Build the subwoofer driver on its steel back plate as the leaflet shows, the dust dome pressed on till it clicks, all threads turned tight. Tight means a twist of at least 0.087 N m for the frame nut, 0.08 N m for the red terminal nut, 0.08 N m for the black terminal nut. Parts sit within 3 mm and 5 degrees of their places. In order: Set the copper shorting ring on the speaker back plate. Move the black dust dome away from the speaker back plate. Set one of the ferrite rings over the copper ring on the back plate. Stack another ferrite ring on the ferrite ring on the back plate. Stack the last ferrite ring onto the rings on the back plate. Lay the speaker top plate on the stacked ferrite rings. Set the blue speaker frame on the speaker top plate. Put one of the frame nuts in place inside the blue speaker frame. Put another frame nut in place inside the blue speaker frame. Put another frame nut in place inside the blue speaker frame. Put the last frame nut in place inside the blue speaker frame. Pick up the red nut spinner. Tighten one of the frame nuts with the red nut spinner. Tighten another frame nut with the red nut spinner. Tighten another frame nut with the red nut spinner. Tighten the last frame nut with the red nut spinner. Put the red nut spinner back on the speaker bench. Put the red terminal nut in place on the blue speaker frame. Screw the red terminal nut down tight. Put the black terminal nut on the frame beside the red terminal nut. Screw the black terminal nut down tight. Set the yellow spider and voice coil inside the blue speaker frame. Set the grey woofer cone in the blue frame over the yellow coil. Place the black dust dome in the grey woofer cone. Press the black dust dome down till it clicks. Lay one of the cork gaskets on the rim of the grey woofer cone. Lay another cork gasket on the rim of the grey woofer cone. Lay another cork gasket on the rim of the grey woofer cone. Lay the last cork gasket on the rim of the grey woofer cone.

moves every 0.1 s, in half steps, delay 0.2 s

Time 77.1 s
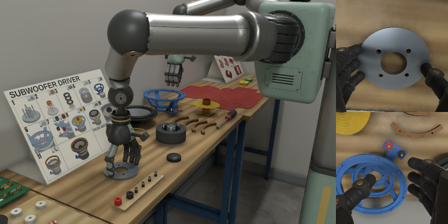C519 R510595622500600500458500409048t500466645i523532647m500532647r477532647e580495625 L465633483500600500453500412091t500553645i523449646m500444646r477450646e482522422

L501500497t500494501m500504501r500505501
L501498497t500493501m500504501
L501498497t500492500i500505500m500505501r500505501
Lt500492500
Lt500491500i500505500r500506500
Lt500490500m500504500
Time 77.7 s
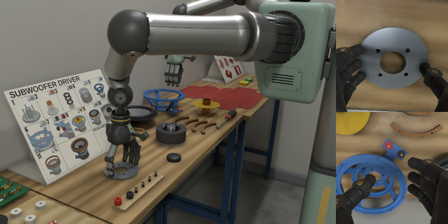C519 R510595622500600500458500409048t500466645i523532647m500532647r477532647e580495625 L465632483500600500453500412086t500551646i523451647m500447647r477451647e482522422

Lt500489500i500506500m500505501r500507500
Lt500488500
hold
Lt500486499i500507500m500506500r500508500
hold
L502498499t500484499i500508500m500507500r500509500
L502496499
L502494499t500482499i500509500m500508501r500510500
L502492499
L502488499t500480499i500510500m500509501r500511500
L502484499
L502480499t500478498i500511500m500510500r500512500
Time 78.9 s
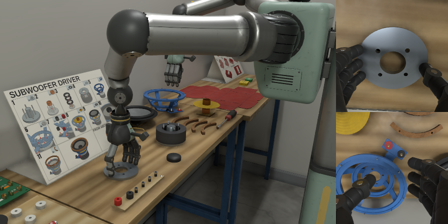C519 R510595622500600500458500409048t500466645i523532647m500532647r477532647e580495625 L465632483500600500453500412085t500551646i523451647m500448647r477451647e482522422

L504478501
L504480501t500477498i500512500m500511500r500513500e499488509
Lt500476498i500513500
Lt500475497m500512500r500514499
L502496499
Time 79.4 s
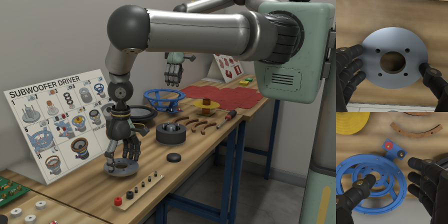C519 R510595622500600500458500409048t500466645i523532647m500532647r477532647e580495625 L465628483500600500453500412085t500551646i523451647m500448647r477451647e482520421

L502494499t500473497i500514499m500513500r500515499
L505472503
L507446508
L522430535
L542428562
L554436585e484466571
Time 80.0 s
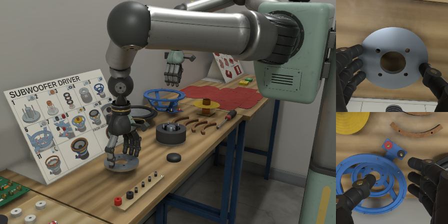C519 R510595622500600500458500409048t500466645i523532647m500532647r477532647e580495625 L466621484500600500453500411085t500551646i523451647m500448647r477451647e483516421

L560448596500502500500e484460585
L564458601e490454601
L564466601e493466606
L566474600501500497500e498482606
L566480600e503490602
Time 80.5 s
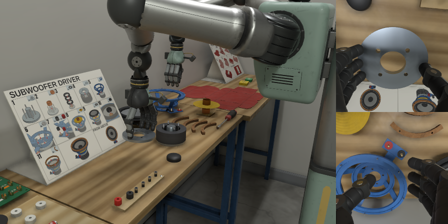C519 R510595622500600500458500409048t500466645i523532647m500532647r477532647e580495625 L482607509500600500452500412085t500551646i523451647m500448647r477451647e480506445

L564486603502502499500e509498607
L564492601502502499500e514504605
L559504594e519510599
L553516581e522516590
L535526554e514524561
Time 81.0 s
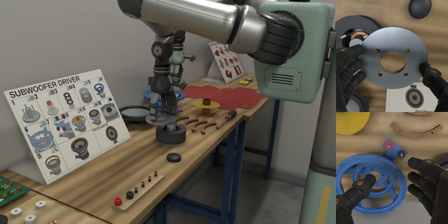C519 R510595622500600500458500409048t500466645i523532647m500532647r477532647e580495625 L499604538502600501452501412085t500551646i523451647m500448647r477451647e483505474

L518534523e507526533
L505524503e498518507
Le498508501
L499496496502500499500
hold
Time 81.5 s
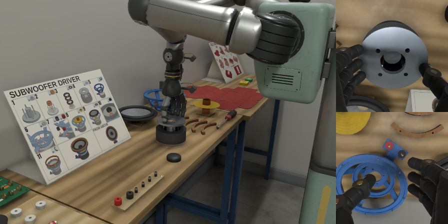C519 R510595623500600500458500409048t500466645i523532647m500532647r477532647e580495625 L506612548502600501452502412085t500551646i523451647m500448647r477451647e485510483

hold
L502496499
L502500499
hold
L501498497
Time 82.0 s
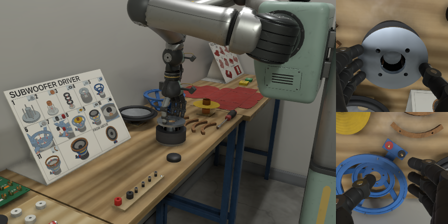C519 R510595623500600500458500409048t500466645i523532647m500532647r477532647e581495625 L506612549502600501452502412085t500551646i523451647m500448647r477451647e485511483

hold
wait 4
L503494495
hold
L501496496
hold
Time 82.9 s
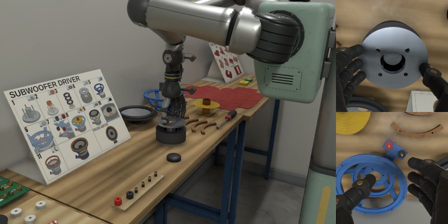C519 R510595622500600500458500409048t500466645i523532647m500532647r477532647e581495625 L506613548502600501452502412085t500551646i523451647m500448647r477451647e485511483

hold
L502500499
L502504499500498500500
L502506499
L501506497
L501502497
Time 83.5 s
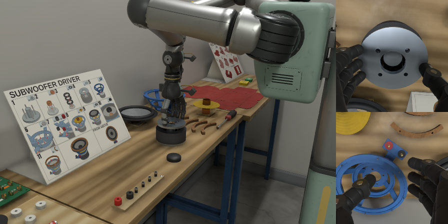C519 R510595623500600500458500409048t500466645i523532647m500532647r477532647e580495625 L506615549503600501453502412085t500551646i523451647m500448647r477451647e485512484

L501498497501500502500
hold
hold
L499500498
L499508498
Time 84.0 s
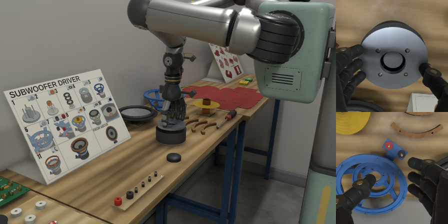C519 R510595622500600500458500409048t500466645i523532647m500532647r477532647e581495625 L506616549502600501453502412085t500551646i523451647m500448647r477451647e485513484

L501510497499500498500
L501510497
hold
L501504497
hold
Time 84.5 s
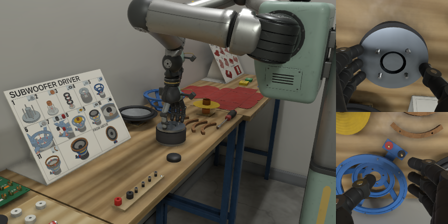C519 R510595622500600500458500409048t500466645i523532647m500532647r477532647e580495625 L506618549503600501453502412085t500551646i523456646m500448647r477451647e485515484

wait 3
L502502499t500478498i500499501m500512500r500514500
Lt500491501i500489502m500504501r500504501
Lt500507501i500483501m500495500r500493501
Lt500512499i500476500m500493499r500489499
L502502499t500515499i500476499m500492499r500489499
